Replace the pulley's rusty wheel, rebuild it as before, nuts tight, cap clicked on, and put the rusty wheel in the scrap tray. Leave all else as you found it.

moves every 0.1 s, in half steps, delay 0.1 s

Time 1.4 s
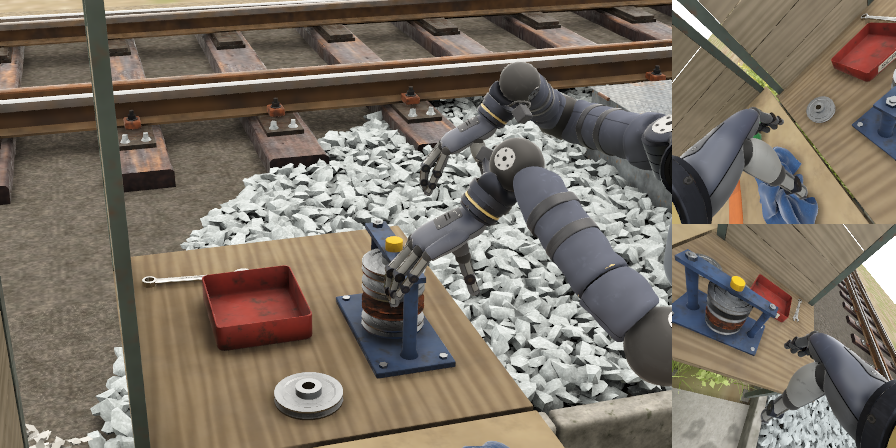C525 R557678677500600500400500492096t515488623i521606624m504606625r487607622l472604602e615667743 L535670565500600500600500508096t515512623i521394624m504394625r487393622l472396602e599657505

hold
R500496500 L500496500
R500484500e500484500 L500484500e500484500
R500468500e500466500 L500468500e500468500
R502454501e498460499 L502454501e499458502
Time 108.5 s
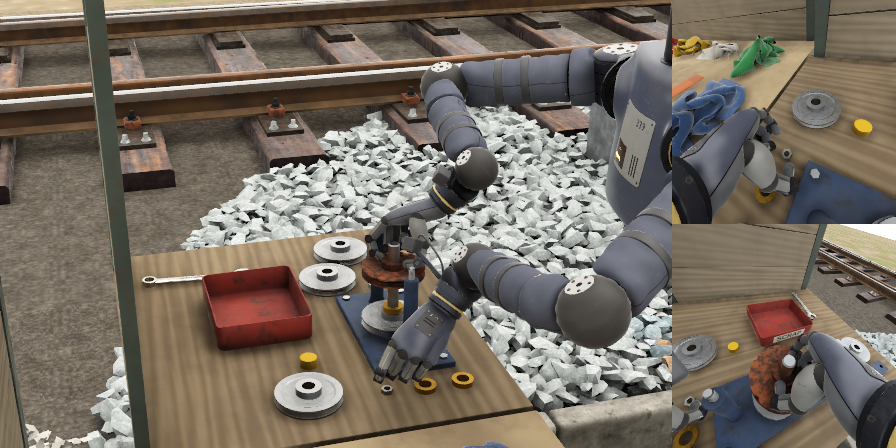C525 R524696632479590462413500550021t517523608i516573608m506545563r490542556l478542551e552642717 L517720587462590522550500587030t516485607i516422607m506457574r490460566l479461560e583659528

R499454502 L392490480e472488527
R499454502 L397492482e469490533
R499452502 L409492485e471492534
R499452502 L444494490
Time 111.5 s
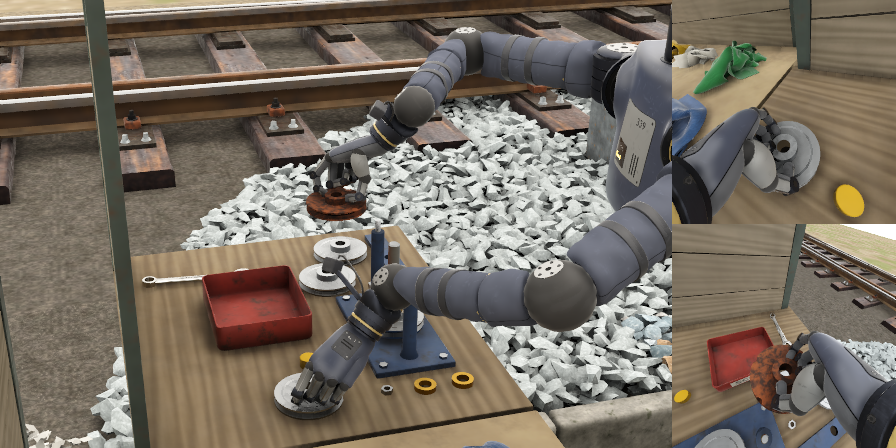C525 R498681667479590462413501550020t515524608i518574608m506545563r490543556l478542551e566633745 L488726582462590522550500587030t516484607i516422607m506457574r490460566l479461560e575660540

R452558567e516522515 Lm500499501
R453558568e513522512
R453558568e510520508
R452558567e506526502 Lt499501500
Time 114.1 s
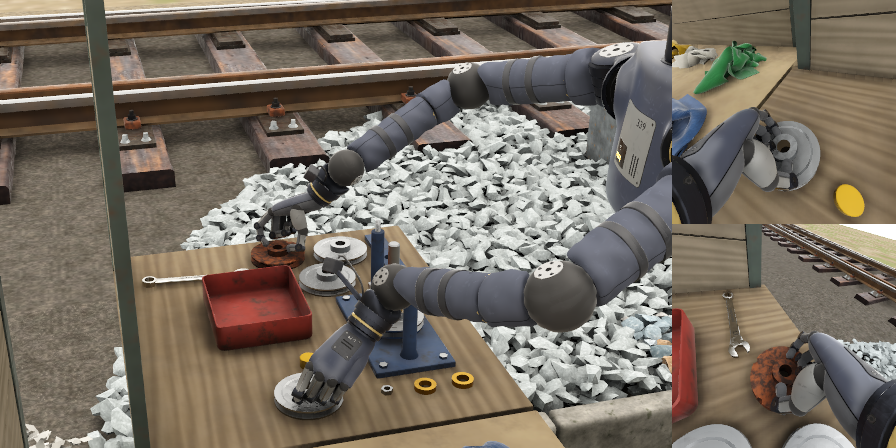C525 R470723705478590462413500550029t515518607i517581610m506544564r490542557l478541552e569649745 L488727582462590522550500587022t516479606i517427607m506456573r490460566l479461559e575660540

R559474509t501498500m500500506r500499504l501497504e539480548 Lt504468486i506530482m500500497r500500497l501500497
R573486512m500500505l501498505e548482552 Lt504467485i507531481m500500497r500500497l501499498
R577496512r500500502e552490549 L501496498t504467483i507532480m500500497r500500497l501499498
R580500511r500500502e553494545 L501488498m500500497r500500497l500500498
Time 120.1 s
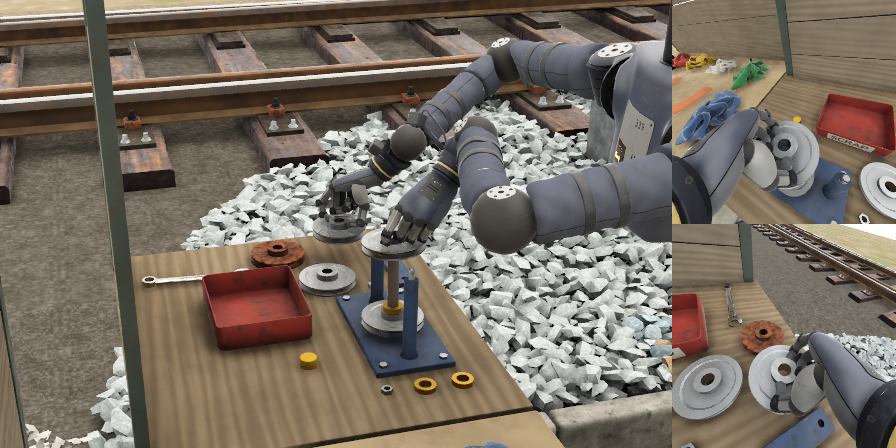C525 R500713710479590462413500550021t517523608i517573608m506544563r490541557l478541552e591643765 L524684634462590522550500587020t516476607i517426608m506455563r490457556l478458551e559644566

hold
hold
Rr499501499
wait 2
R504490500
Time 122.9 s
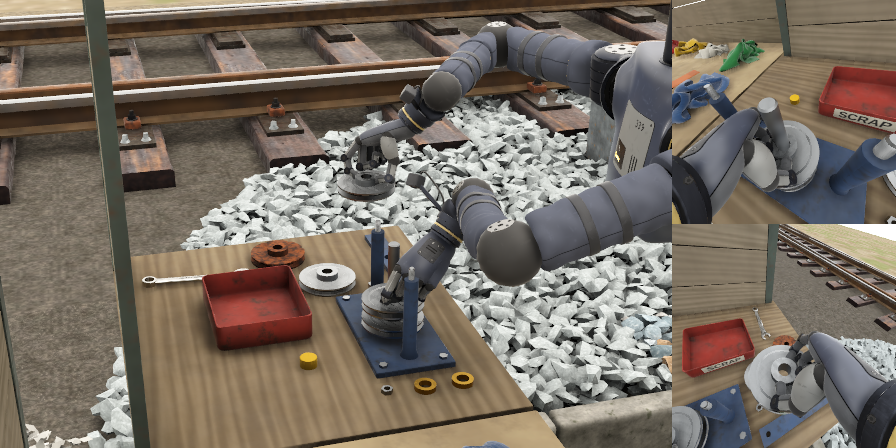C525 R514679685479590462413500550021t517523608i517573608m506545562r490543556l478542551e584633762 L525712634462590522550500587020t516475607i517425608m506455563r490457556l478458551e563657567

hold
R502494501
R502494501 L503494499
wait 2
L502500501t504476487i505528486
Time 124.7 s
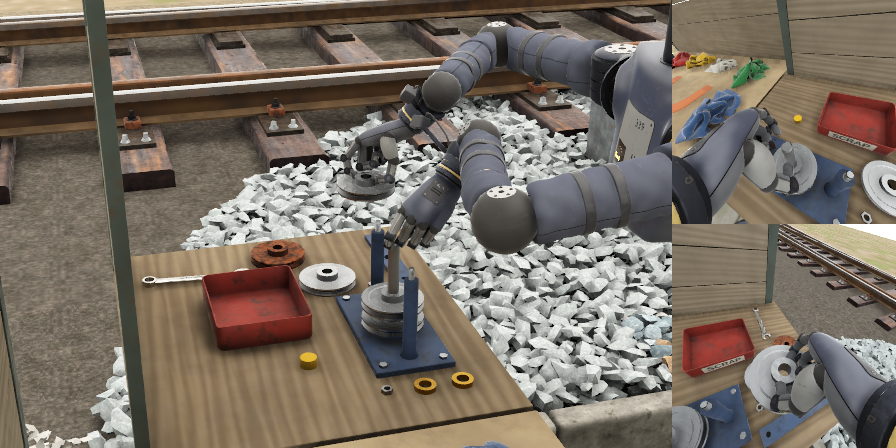C525 R513679685479590462413501550021t517523608i517573608m506545562r490543556l478542551e584633762 L527684633462590522550500587030t516484607i516422608m506456572r490459563l479461557e559642565

L577530443m500500501e509482456
L561558434r500500502e516510450
L542574428
L529582428
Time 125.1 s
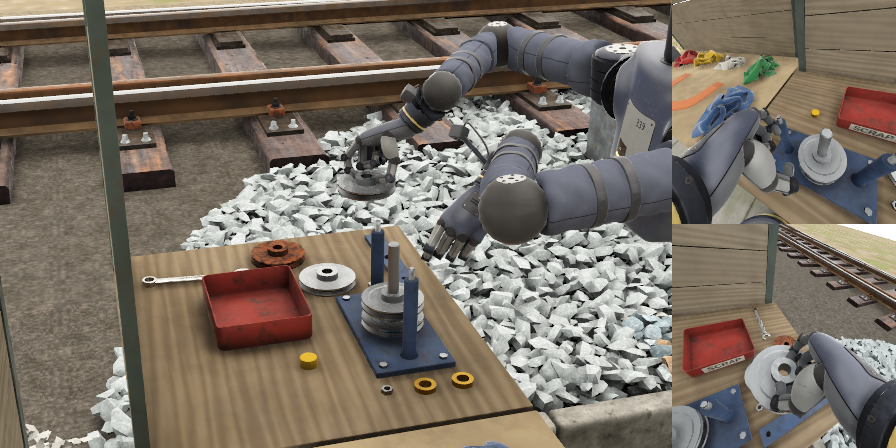C525 R514679685479590462413500550021t517523608i517573608m506545562r490543556l478542551e584633762 L542688622462590522550500587030t516484607i516422608m506457574r490459565l479461559e561637556

L522584429
L520582428e535528441
L519580430e544540440
L518576434e559562433
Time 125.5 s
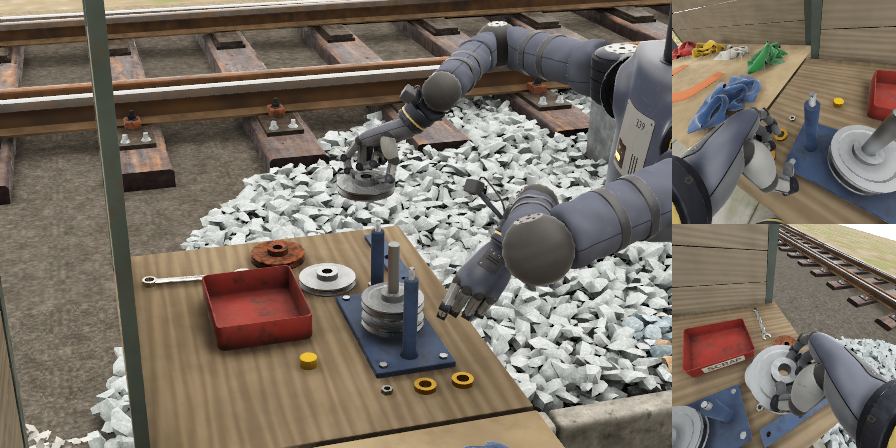C525 R514679685479590462413500550021t517523608i517573608m506545562r490543556l478542551e584633762 L547706606462590522550500587030t516484607i516422608m506457574r490459566l479461559e568645542

L518570440e566566438
L512544460e551546460
L505518483e526524483
Le509508495
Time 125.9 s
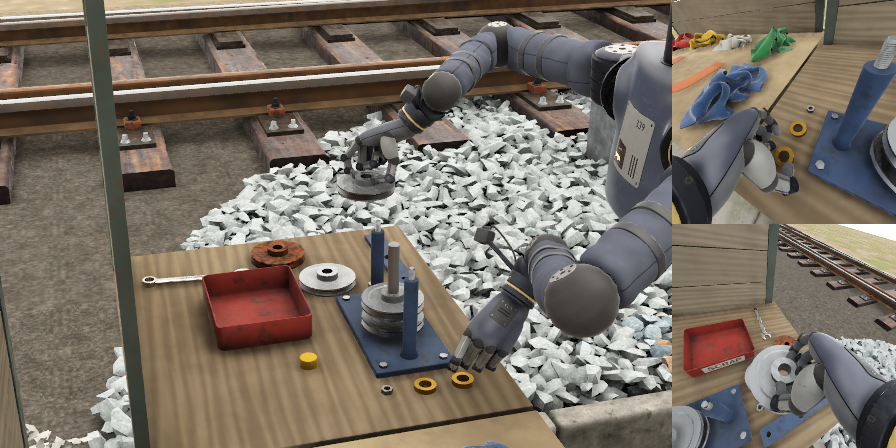C525 R514679684479590462413500550021t517523608i517573608m506545562r490543556l478542551e584633762 L550721594462590522550500587030t516484607i516422608m506457574r490459566l479461559e581657530

L502500501
hold
hold
hold
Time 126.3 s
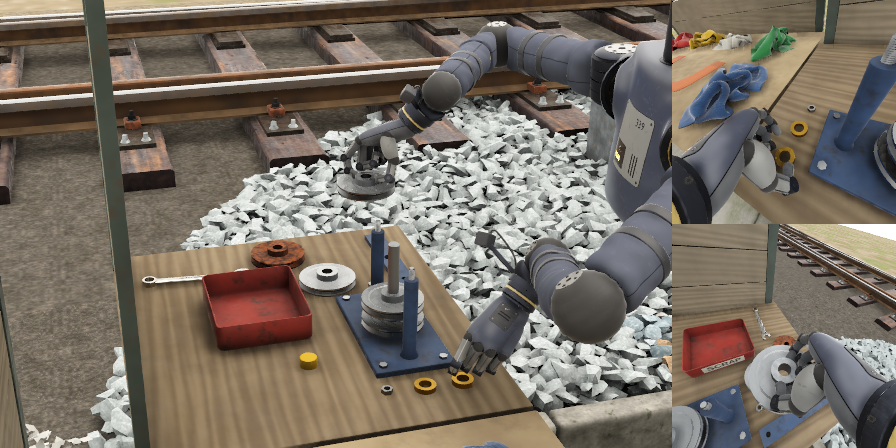C525 R514679685479590462413500550021t517523608i517573608m506545562r490543556l478542551e584633762 L550721594462590522550500587030t516484607i516422608m506457574r490459566l479461559e582658529

hold
L502516501t500499500i500502499r500500499e510520502
L504536500t500496500i500505499m500500498r500500498l500500499e520538499
L505540498t500498500i500502500m500499500r500501500l500501500e526544500
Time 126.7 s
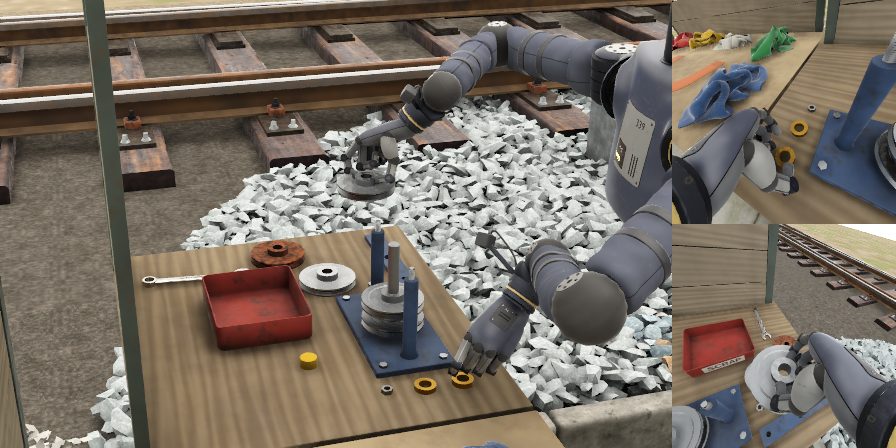C525 R514679685479590462413500550021t517523608i517573608m506545562r490543556l478542551e584633762 L550723594462590522550500587030t516484607i516422607m506457574r490459566l479461559e583660529

L503534497499500502500t500501500i500499501e526540500
L503522499m500500501r500500501e520528499
L503510499e513516499
Le507508499
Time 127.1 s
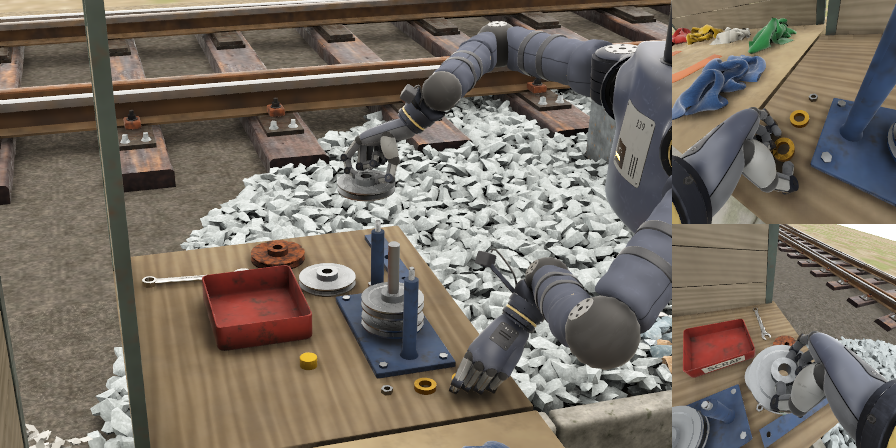C525 R514679685479590462413500550021t517523608i517573608m506545562r490543556l478542551e584633762 L551730594462590522550500587029t516483607i516423608m506456574r490460566l478461559e588668529

hold
hold
hold
L502502501t500493499i500505500
Le509508499
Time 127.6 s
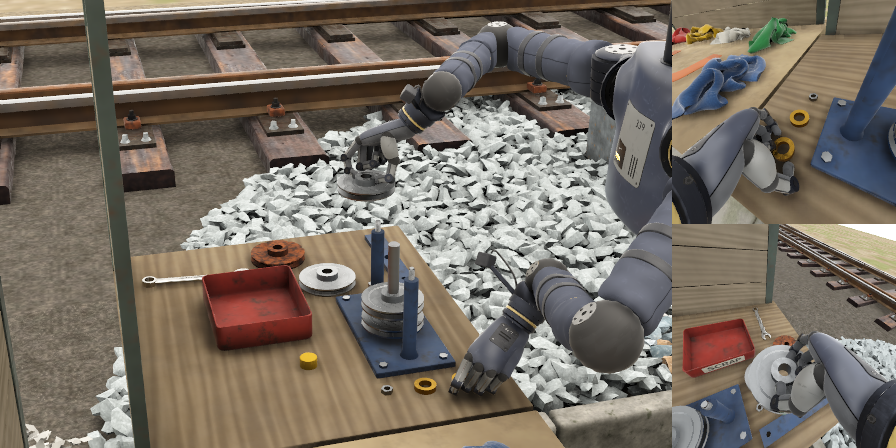C525 R514679685479590462413500550021t517523608i517573608m506545562r490543556l478542551e584633762 L551730594462590522550500587029t516484607i516423608m506456574r490460566l478461559e589669529

Li501505500
L501500498i501505500
Li501505500
Lt500502500i500502499
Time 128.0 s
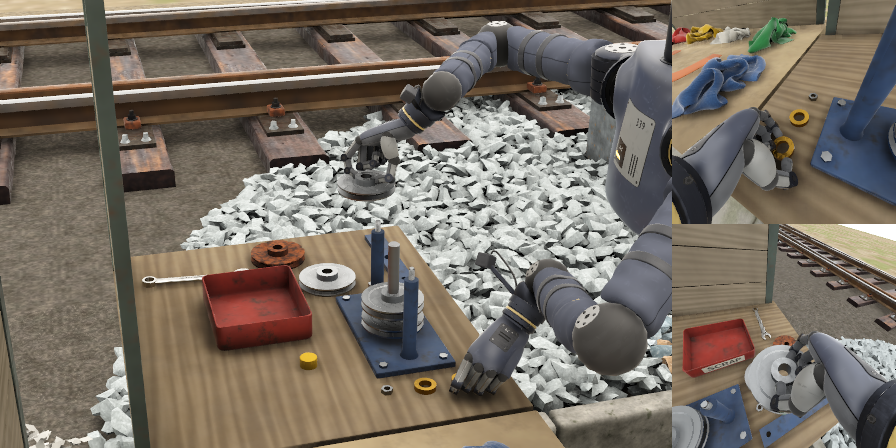C525 R514679685479590462413500550021t517523608i517573608m506545562r490543556l478542551e584633762 L551731594462590522550500587020t516478606i517428608m506456574r490460566l478461559e590670529

Lt501495499i501507497m500500498r500500498l501499498
Lt501491498i502509496m500500497r500500497
Lt500495499i500504498m500500497l501499497
L502498501t500493498i501507498m500500497r500500497
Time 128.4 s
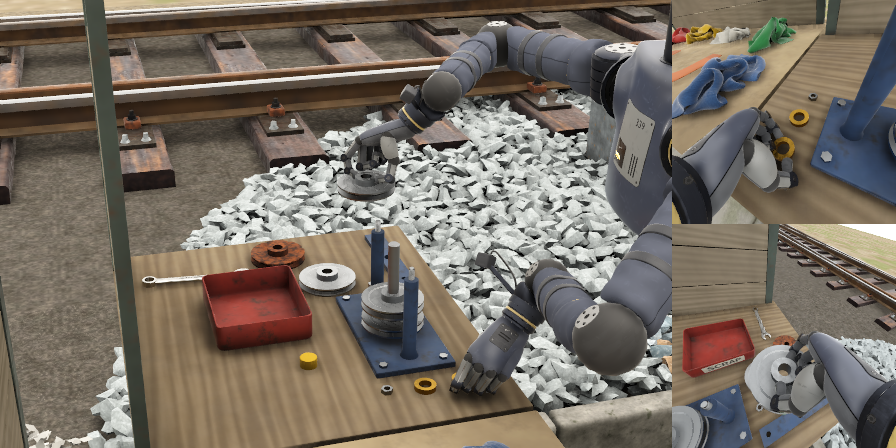C525 R514679685479590462413500550021t517523608i517573608m506545562r490543556l478542551e584633762 L551731594462590522550500587019t517478606i517431607m506456573r490460564l479461558e590670529

L502490501m500500497r500500497l500500498e503504497
L503480499m500500497r500500497l500500498e507504494
L503466499m500500497r500500497l500500498
L503458499
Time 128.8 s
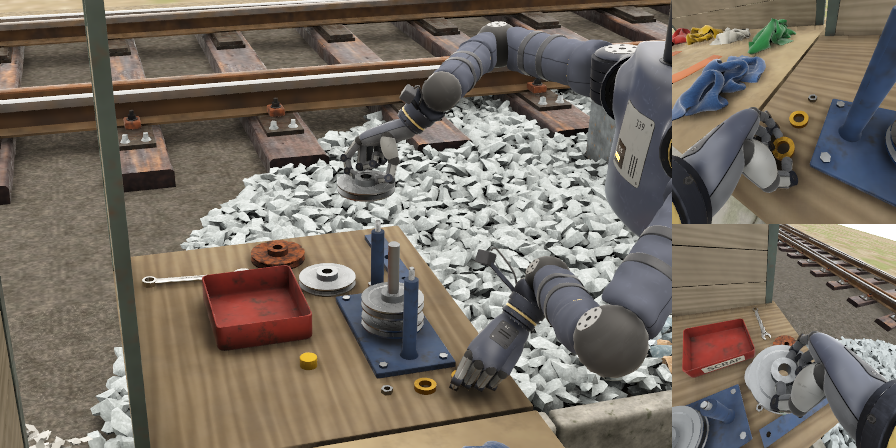C525 R514679685479590462413500550021t517523608i517573608m506545562r490543556l478542551e584633762 L551729594462590522550500587018t517477606i517431608m506456569r490460561l479460555e591670528

L501466498t500492497i501509497m500500497r500499497l500499498
L501482498t501490497i502511496m500500497l500499498
L500492500t501489496i502513495m500500497
Lt501487495i502514494m500499498r499499498l500499498
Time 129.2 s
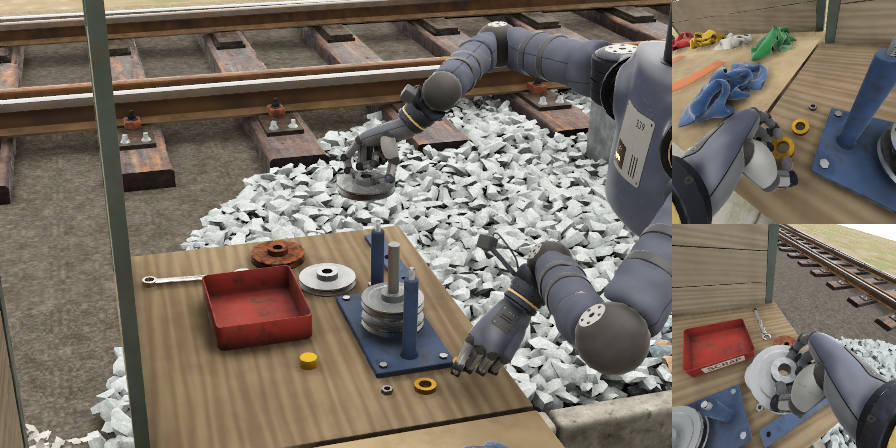C525 R514679685479590462413500550021t517523608i517573608m506545562r490543556l478542551e584633762 L551722594462590522550500587018t517477606i517431608m506456565r490459558l479459553e590668527

Lt501485495i502515494
Lt501485494i503516493m500499499
L501494503r500498499
L498472521
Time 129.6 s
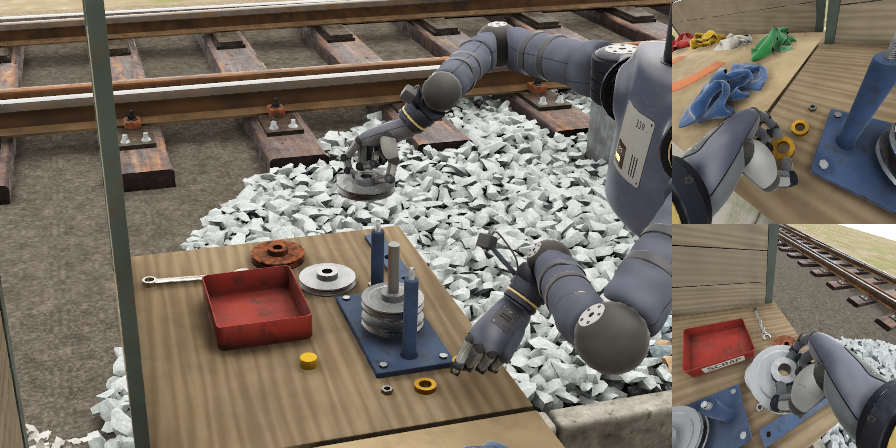C525 R514679685479590462413500550021t517523608i517573608m506545562r490543556l478542551e584633762 L551722594462590522550500587019t517477607i517431608m506455563r490458556l478458551e590668527

L492448540
L490436552e451490547
L490432556e430458556
L489426560e407406566
